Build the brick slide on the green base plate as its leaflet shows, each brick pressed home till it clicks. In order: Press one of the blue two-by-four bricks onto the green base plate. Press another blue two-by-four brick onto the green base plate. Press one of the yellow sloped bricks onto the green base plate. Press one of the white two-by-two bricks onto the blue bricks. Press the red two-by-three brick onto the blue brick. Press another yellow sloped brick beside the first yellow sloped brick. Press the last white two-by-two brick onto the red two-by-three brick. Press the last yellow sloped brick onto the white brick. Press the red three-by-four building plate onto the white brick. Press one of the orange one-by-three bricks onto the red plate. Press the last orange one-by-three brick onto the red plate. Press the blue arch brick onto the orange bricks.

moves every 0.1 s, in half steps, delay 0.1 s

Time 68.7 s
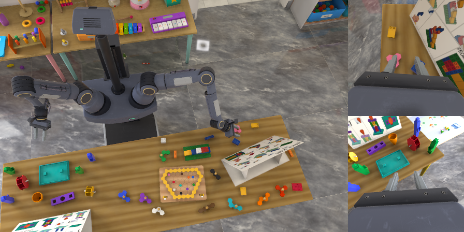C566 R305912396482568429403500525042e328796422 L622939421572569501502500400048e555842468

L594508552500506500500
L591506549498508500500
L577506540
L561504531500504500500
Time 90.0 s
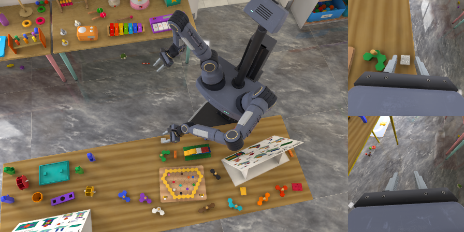C566 R479912526434568468457500590042e515796525 L494943409436576497495500600048e590857377

hold
hold
hold
L500496502
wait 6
L500514498
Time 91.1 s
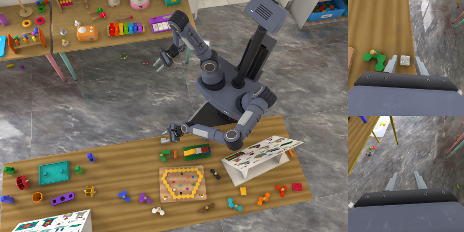C566 R479912526434568468457500590042e515796525 L494942409436576497495500600048e590857377

L495530497
L493538497498502500500
L494534499
L498526500
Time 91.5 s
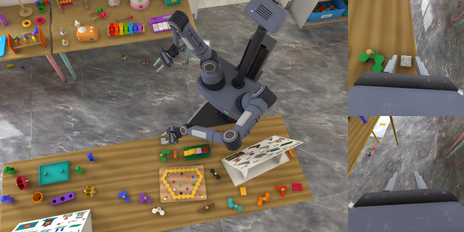C566 R479912526434568468457500590042e515796525 L492949409436576497496500600048e589862379

L500518500
hold
hold
hold
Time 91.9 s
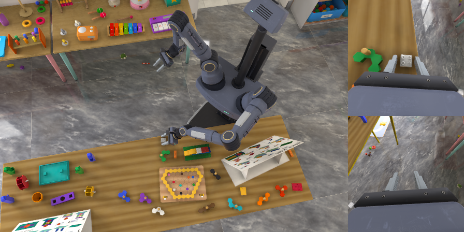C566 R479912526434568468457500590042e515796525 L492952409435576497496500600048e588865379

L502498500500500500460
L502498500500500500460
L502498502500500500460
L502498502
hold
L502498500500500500463
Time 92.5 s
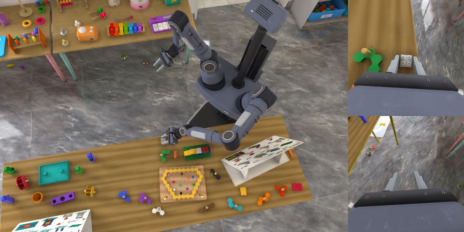C566 R479912526434568468457500590042e515796525 L492952409436576497496500600031e588865379

hold
hold
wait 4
L502478502
L504456501
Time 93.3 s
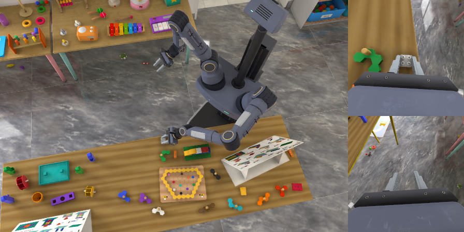C566 R479912526434568468457500590042e515796525 L492952409436577497496500600030e587865380

L521438495500498500500e523454482
L543434490500496500500e537454473
L571446480500496500500e557458462
L593462475500496500500e572470457
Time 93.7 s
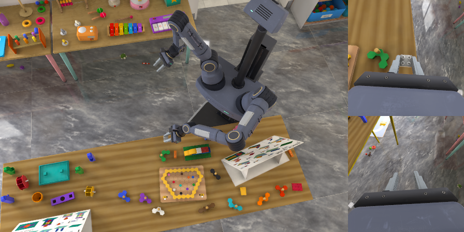C566 R479912526434568468457500590042e515796525 L498939407436576496494500600030e592856376

L601478475502496500500
L605484474502496500500
L606488472500494500500
L608490471
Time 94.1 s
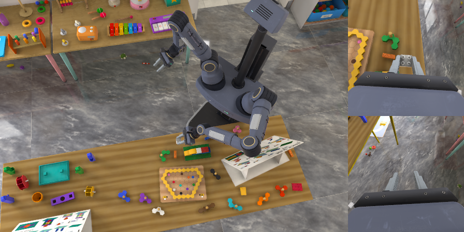C566 R479912526434568468457500590042e514796525 L520934401436576494491500600030e610850366

L605492474500496500500
L607492473500494498500
L607494473500494498500
L601498475502496500500
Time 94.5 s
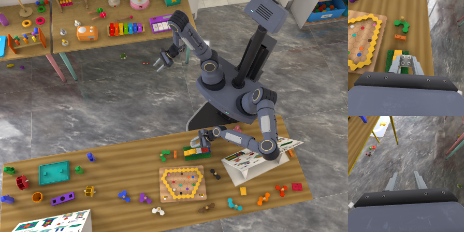C566 R480912526434568468457500590042e514796525 L543932395436577491487500599030e632847361

L579514480
L552528486500498500500
L527530494
L508522500
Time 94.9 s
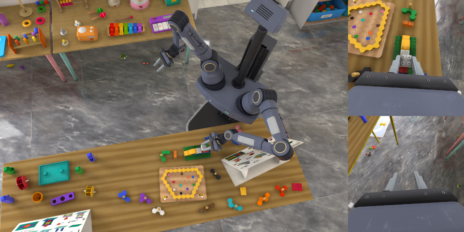C566 R480912526434568468457500590042e514796525 L558936391436577490485500599030e650848361

L500512502
hold
hold
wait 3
L502504498
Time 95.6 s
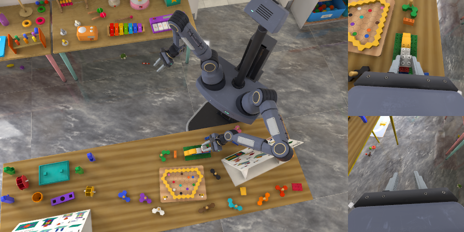C566 R480912526434568468457500590042e514796525 L559938391437577490485500599030e651852360

L501508496
L502508498
L502506500
hold
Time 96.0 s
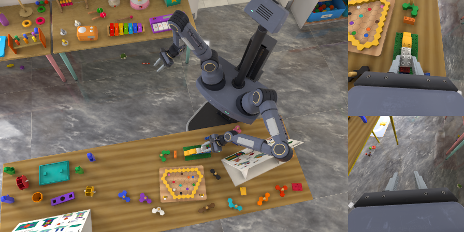C566 R480912526434568468457500590042e514796525 L559940391437577490485500599030e651853360

hold
L500500500
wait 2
L502504500
L502508502
L502510502
